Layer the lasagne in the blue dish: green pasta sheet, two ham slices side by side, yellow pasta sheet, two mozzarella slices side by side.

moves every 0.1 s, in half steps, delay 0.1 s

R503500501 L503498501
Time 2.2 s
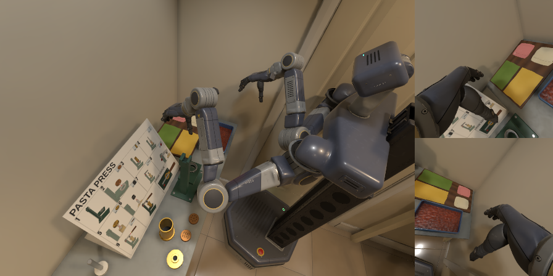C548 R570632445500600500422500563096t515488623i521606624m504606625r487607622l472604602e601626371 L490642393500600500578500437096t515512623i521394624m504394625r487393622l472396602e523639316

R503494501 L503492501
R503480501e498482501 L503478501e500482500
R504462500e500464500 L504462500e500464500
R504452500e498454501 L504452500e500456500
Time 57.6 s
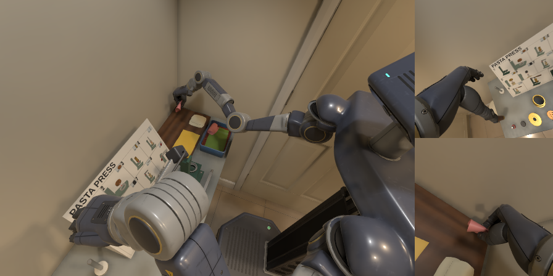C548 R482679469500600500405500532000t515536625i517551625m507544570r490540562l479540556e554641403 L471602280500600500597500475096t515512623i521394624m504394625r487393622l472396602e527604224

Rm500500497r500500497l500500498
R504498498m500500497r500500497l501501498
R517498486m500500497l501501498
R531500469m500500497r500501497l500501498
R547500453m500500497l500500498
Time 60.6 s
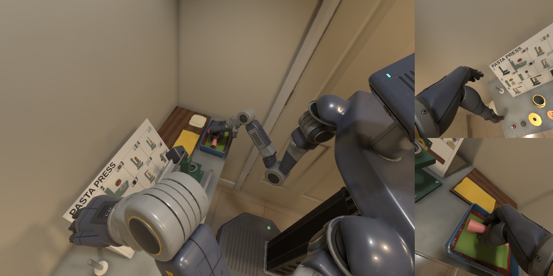C548 R534690418500600500405500533023t515520626i515573627m507544569r490541560l479540554e605681368 L471602279500600500597500475096t515512623i521394624m504394625r487393622l472396602e527604224

R502486502i500516498
R502480502m500500505r500500502
R502474500t500498500r500500502
R502468500r500500502
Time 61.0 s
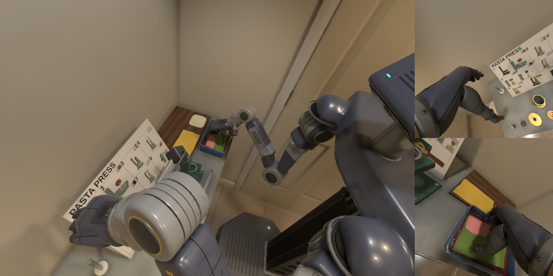C548 R534686418500600500405500533046t515505624i515589625m507544573r490541563l479539559e602681368 L471602279500600500597500475096t515512623i521394624m504394625r487393622l472396602e527604224

R502464500r500500502
R502476500
R502492502
Rr500499501
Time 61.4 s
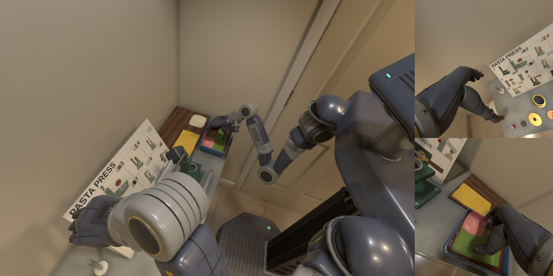C548 R534681418500600500405500533047t515504624i515589625m507544574r490541566l479539559e596680368 L471602279500600500597500475096t515512623i521394624m504394625r487393622l472396602e527604224

hold
R502500500
hold
R494500501503500506500t500508500i500492500
R478502504506500517500t500502500i500498500
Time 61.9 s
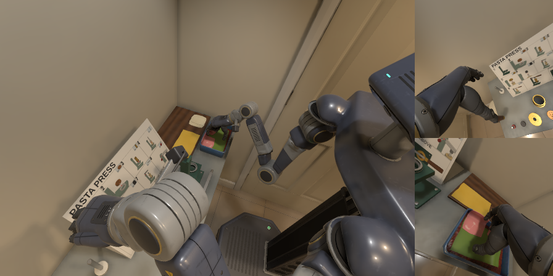C548 R533681418498600501405498533045t515506624i515587625m507544574r490540566l479539559e597680368 L471602279500600500597500475096t515512623i521394624m504394625r487393622l472396602e527604224

R466502506509500529500t500507500i500494500m500500498r500501498l500501499
R460504506512500533500t500504500i500495500m499500500r500501500l500501500
R466514506509500529500i500495500l500500501
R478528504506500519500t500503500i500497500m500500501r500500501
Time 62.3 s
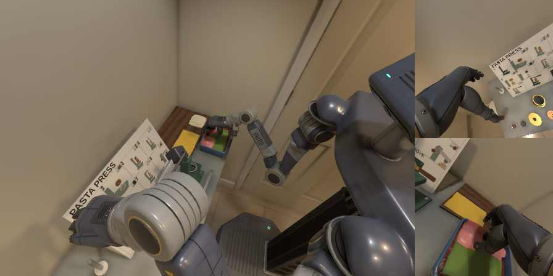C548 R524682419477597508408476532035t515512624i515580626m506544574r490541566l479539559e609682368 L471602279500600500597500475096t515512623i521394624m504394625r487393622l472396602e527604224

R488532503503500512500t500503500i500498500
R496526500i500496500r500500499l500500499
R502516500t500502500i500499500r500499500l501500500
R504508500502500502500
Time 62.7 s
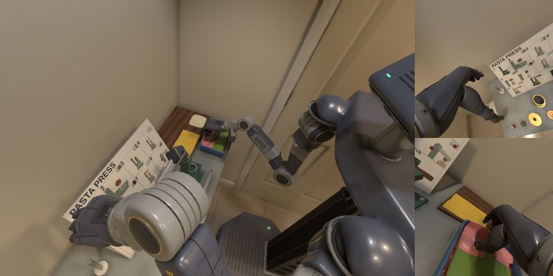C548 R523688420473596509409471531031t515515624i515577626m506544574r490540566l479539559e616682369 L471602279500600500597500475096t515512623i521394624m504394625r487393622l472396602e527604224

hold
R504498500500500500500
R502498500
hold
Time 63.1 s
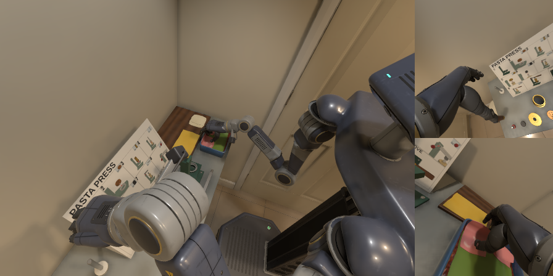C548 R523688420472596510410470531031t515515624i515578626m506544574r490540566l479539560e618682369 L471602279500600500597500475096t515512623i521394624m504394625r487393622l472396602e527604224

hold
Rt500504500i500495500
R502498502
Rt500504500i500495500
R504500502t500504500i500494500
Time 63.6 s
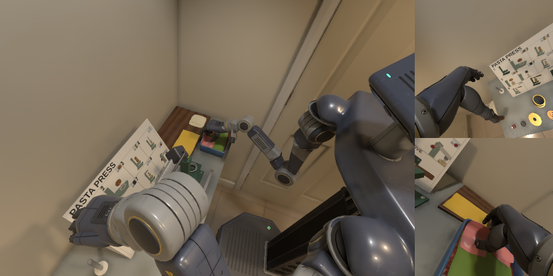C548 R523688420472596510410470531025t515518624i515574626m506544574r490540566l479539560e617682369 L471602279500600500597500475096t515512623i521394624m504394625r487393622l472396602e527604224

Rt500504500i500494500
Rt500504500i500494500
R504500500t500504500i500494500
Rt500505500i500494500
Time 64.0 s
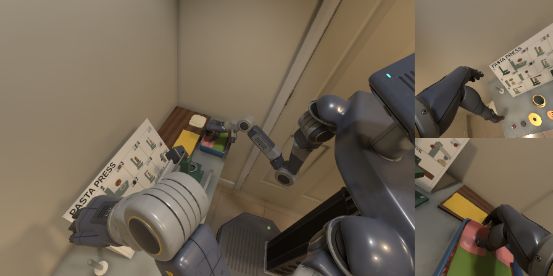C548 R523688420472596510410470531017t515523624i515567626m506544574r490540566l479539560e618682369 L471602279500600500597500475096t515512623i521394624m504394625r487393622l472396602e527604224

R502502500t500505500i500494500
R502500500t500505500i501494500
R506492497500500498500t500505500i501494500
R512482497497500494500t500505500i501493500
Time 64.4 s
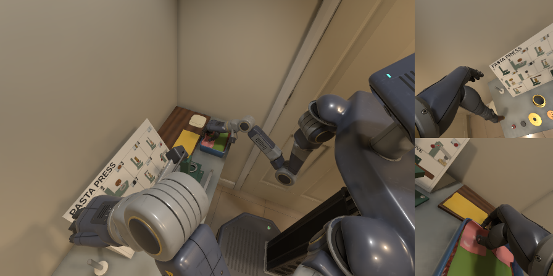C548 R523688420472596510410471531008t515529625i516560626m506544574r490540566l479539560e618682369 L471602279499600500597500475096t515512623i521394624m504394625r487393622l472396602e527604224

R516468496497500490500t500505500i501493500
R522458496497500488500t500505500i501493499
R531452493495500487500t500505500i501493498
R539448490492502483500t500505500i501494498e418492489
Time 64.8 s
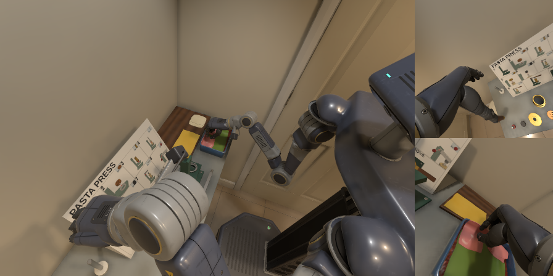C548 R527681418479598507408478532000t515535625i517552626m506544574r490540566l479539560e608682368 L471602279500600500597500475096t515512623i521394624m504394625r487393622l472396602e527604224

R547452489492504481500t499505500i500497499
R553462488492504481500t500506500i500501501
R553476490494504485500t500504499i500499500r500501499
R549486491497502490500t501507498i501495499m500500498r500501498l500500498
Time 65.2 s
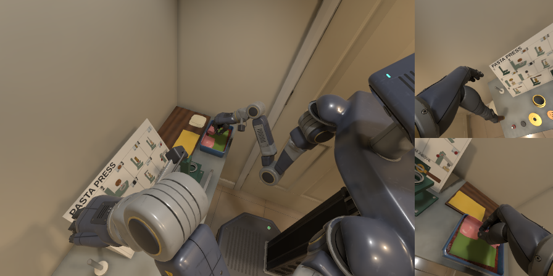C548 R538672416492600502407492535000t515539625i517551626m506544574r490540566l479539560e596680367 L471602279500600500597500475096t515512623i521394624m504394625r487393622l472396602e527604224

R540494494497500492500m500500497r500500497
R528498495m500500497r500500497l500500497
R514498497500500498500m500500497r500500497
R506500499m500500497l500501498
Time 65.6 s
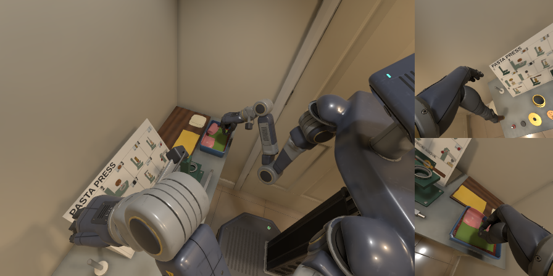C548 R546670414497600501407496536000t515540625i517551625m506544571r490540563l479539557e597680367 L471602279499600500597500475096t515512623i521394624m504394625r487393622l472396602e527604224

Rr500501498
Rl500501499
Ri500496499
Rt500505498
R502500502
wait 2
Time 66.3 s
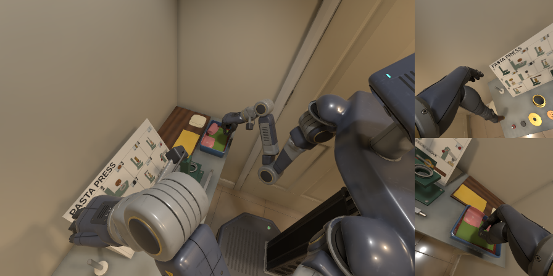C548 R546671414497600501407497536000t515540624i517551625m506544569r490541561l478540555e597680367 L471602279500600500597500475096t515512623i521394624m504394625r487393622l472396602e527604224

R502500502
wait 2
R484504504501500506500t501503498i501498499
R467510508503498510500t501497499i500505500m500500502r500500502l500500501
R455516511505498513500t500491500i499513501m500500505r500498503l500500502
R445520514506498517500t500489500i498514500m500500505r500498503
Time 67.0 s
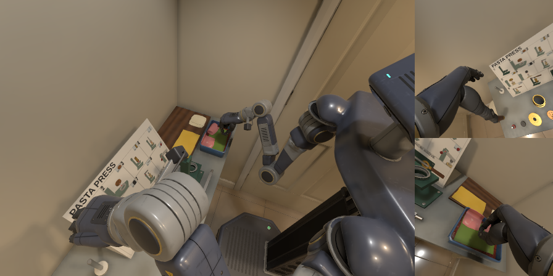C548 R540672416492600503407492535000t515538624i517553625m506544570r490541562l478540556e600681367 L471602279500600500597500475096t515512623i521394624m504394625r487393622l472396602e527604224

R437522517508498521500r500500502l500500502
R433524515509496523500t500496500r500500502
R439528515506498521500
R451534511506498515500r500500501l501499502
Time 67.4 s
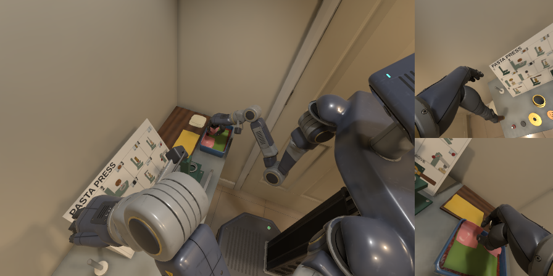C548 R526677419478597508408476532011t515528624i515565625m506544574r490540565l478540558e605682367 L471602279500600500597500475096t515512623i521394624m504394625r487393622l472396602e527604224

R471538507503498510500t500501500
R488538503l500499501
R496530502
R500520502
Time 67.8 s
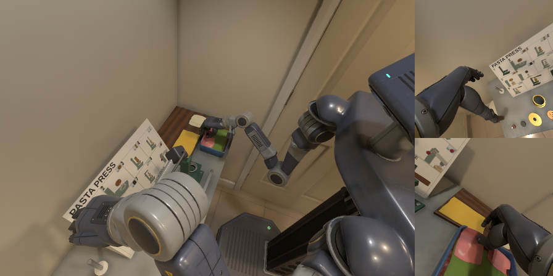C548 R519685420472596509409471531011t515529624i515565625m506544574r490540566l479539560e610682368 L471602279500600500597500475096t515512623i521394624m504394625r487393622l472396602e527604224

R502512500
hold
hold
hold
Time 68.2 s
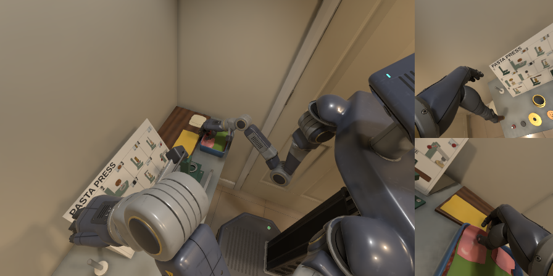C548 R519688420472596509409471531011t515529624i515565625m506544574r490540566l478539560e612682368 L471602279500600500597500475096t515512623i521394624m504394625r487393622l472396602e527604224

Rt500503500i500497500
hold
Rt500503500i500497500
Rt500503500i500496500
hold
Rt500503500i501496500
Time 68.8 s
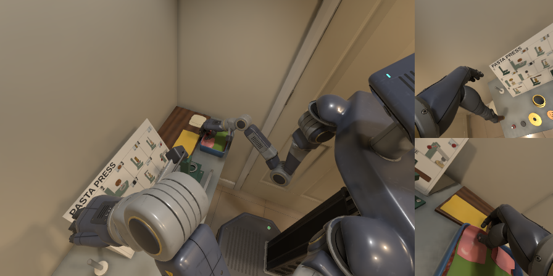C548 R519688421472596509409471531004t515533624i515561625m506544574r490540566l478539560e612682368 L471602279500600500597500475096t515512623i521394624m504394625r487393622l472396602e527604224

Rt500503500i501496500
hold
Rt500503500i500496500
Rt500503500i500496500
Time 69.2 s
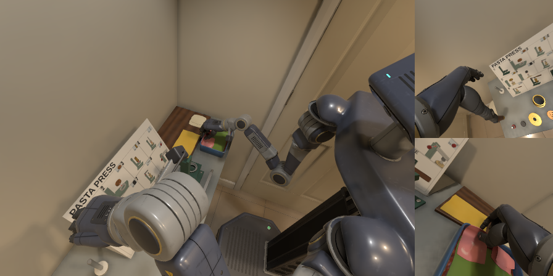C548 R519688421472596509409471531000t515536624i516557626m506544574r490540566l478539560e612682368 L471602279500600500597500475096t515512623i521394624m504394625r487393622l472396602e527604224

Ri500495500
Rt500503500i501495499
Rt500504500i501494498
Ri501494498
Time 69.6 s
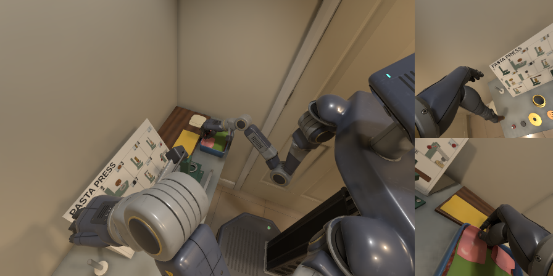C548 R519688421472596509409471531000t515538624i517553626m506544574r490540566l478539560e612682368 L471602279500600500597500475096t515512623i521394624m504394625r487393622l472396602e527604224

R504498500t500505500i501495499
Rt500507500
R504496500t500502499
R504488500t500507497i500494498
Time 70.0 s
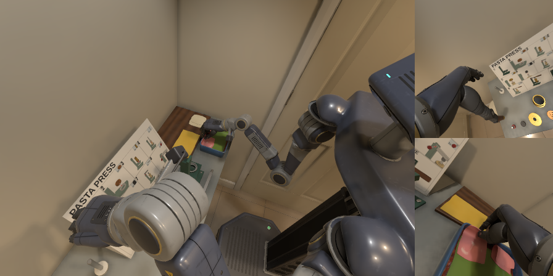C548 R520687420472596509410471531000t515539626i517553626m506544574r490540566l478539560e612682368 L471602279500600500597500475096t515512623i521394624m504394625r487393622l472396602e527604224

R508480499t500512495i501489496m500500498r500501498l501500498
R512476497t501517495i502486495m500500497r500500497
R516474496m500500497r500500497l501501497
R518474496m500500497r500500497
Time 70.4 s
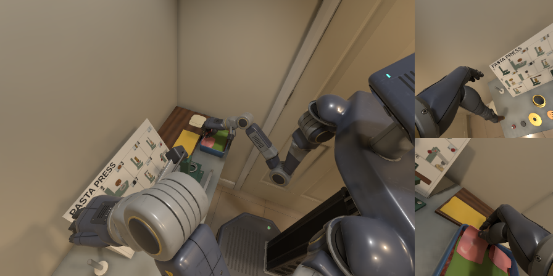C548 R521683420472596509410471531000t514539625i517551626m506544572r490540564l479539558e611682368 L471602279500600500597500475096t515512623i521394624m504394625r487393622l472396602e527604224

R514482497m500500497r500500497l501500498
Rt503516495m500500497r500500497l500500498
R502498500t504516495i502488495m500500497r500500497l500500498
Rm500500497r500500497l500500498
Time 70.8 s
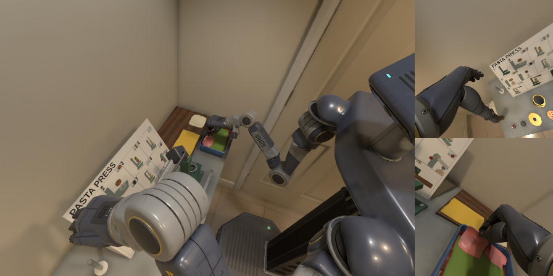C548 R523680419472596509410471531000t512541625i517549625m506544568r491540561l479540555e611682368 L471602279499600500597500475096t515512623i521394624m504394625r487393622l472396602e527604224

Rm500500497l500501498
Rm500500497r499501498l500501498
R510492499500500496500l500501498
R520480498497502492500m500501498
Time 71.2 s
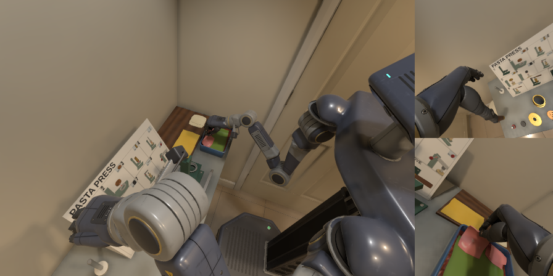C548 R523680419473596509409471531000t512541625i517550625m506544564r490540557l479541552e610682368 L471602279500600500597500475096t515512623i521394624m504394625r487393622l472396602e527604224

R532472495495502487500r500502499l500501499
R539466492494502483500
R547466489494502481500e441490492
R555468488494502481500r500501499e447490496
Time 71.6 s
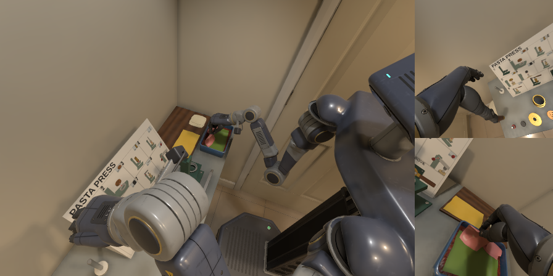C548 R531674418483598506407482533000t512541625i517550625m506545563r490542556l478542551e600681367 L471602279500600500597500475096t515512623i521394624m504394625r487393622l472396602e527604224

R555478488494502485500e468494499
R551488490495504488500
R541494492497502492500
R531496493497502494500
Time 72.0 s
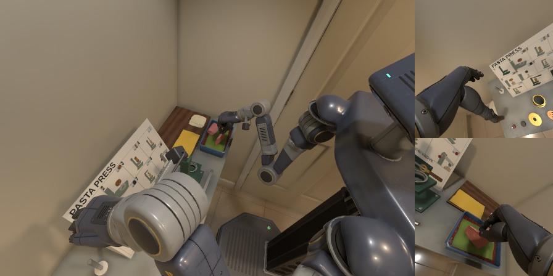C548 R541670415492600503407492535000t512542625i517550625m506545563r490543556l478542551e596680367 L471602279500600500597500475096t515512623i521394624m504394625r487393622l472396602e527604224

R518498496
R506500499500500498500
hold
hold
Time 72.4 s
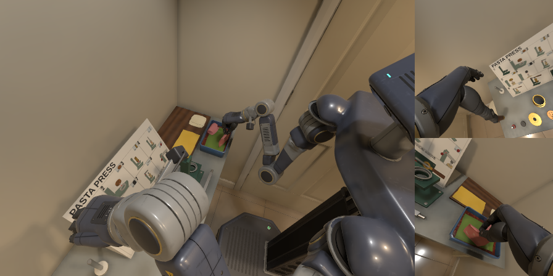C548 R545669414495600502407495536000t512542625i517550625m506545563r490543556l478542551e597680367 L471602279500600500597500475096t515512623i521394624m504394625r487393622l472396602e527604224

hold
hold
hold
hold
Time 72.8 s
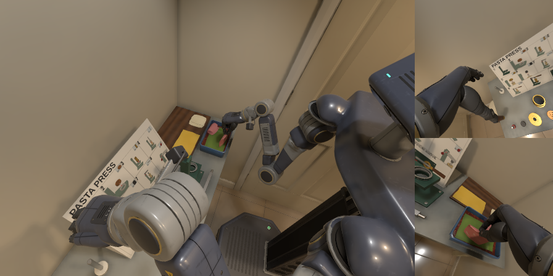C548 R545669414495600502407495536000t512542625i517550625m506545563r490543556l478542551e597680367 L471602279500600500597500475096t515512623i521394624m504394625r487393622l472396602e527604224

hold
hold
hold
hold
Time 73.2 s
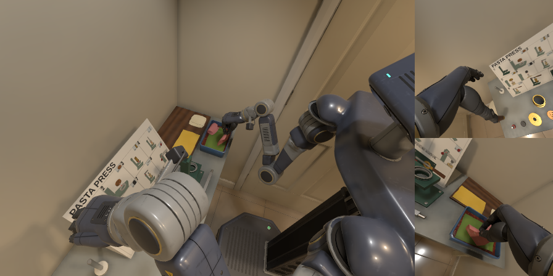C548 R545669414495600502407495536000t512542625i517550625m506545563r490543556l478542551e597680367 L471602279500600500597500475096t515512623i521394624m504394625r487393622l472396602e527604224

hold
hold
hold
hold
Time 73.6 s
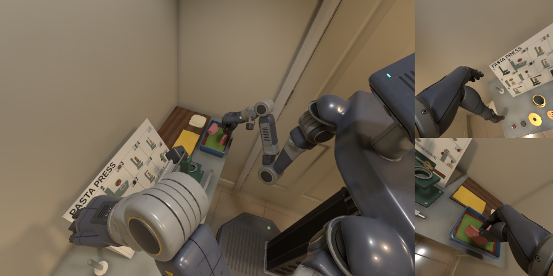C548 R545669414495600502407495536000t512542625i517550625m506545563r490543556l478542551e597680367 L471602279500600500597500475096t515512623i521394624m504394625r487393622l472396602e527604224

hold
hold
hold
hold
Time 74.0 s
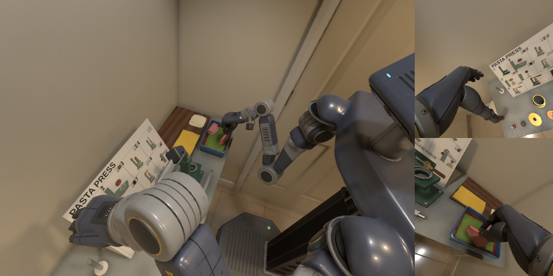C548 R545669414495600502407495536000t512542625i517550625m506545563r490543556l478542551e597680367 L471602279500600500597500475096t515512623i521394624m504394625r487393622l472396602e527604224

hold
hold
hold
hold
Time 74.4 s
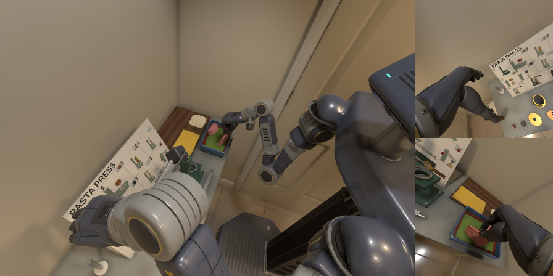C548 R545669414495600502407495536000t512542625i517550625m506545563r490543556l478542551e597680367 L471602279500600500597500475096t515512623i521394624m504394625r487393622l472396602e527604224

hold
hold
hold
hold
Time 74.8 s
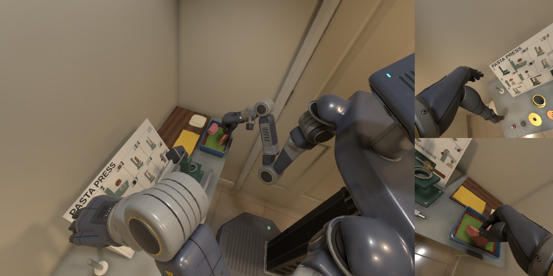C548 R545669414495600502407495536000t512542625i517550625m506545563r490543556l478542551e597680367 L471602279500600500597500475096t515512623i521394624m504394625r487393622l472396602e527604224

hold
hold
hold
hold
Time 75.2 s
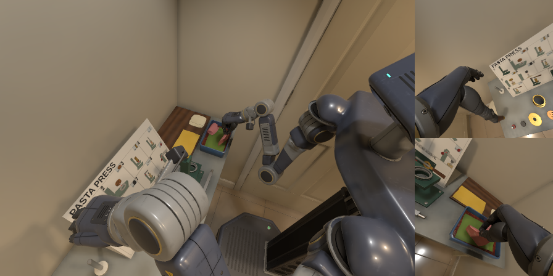C548 R545669414495600502407495536000t512542625i517550625m506545563r490543556l478542551e597680367 L471602279500600500597500475096t515512623i521394624m504394625r487393622l472396602e527604224

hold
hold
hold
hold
